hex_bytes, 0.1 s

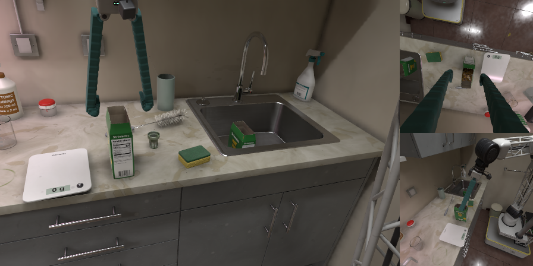R -190 325 691, -11 95 30, -93 1 -37, 112. Camera 1471, 4 50 87, 100 -8 0

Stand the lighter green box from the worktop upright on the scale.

803807807800800800691
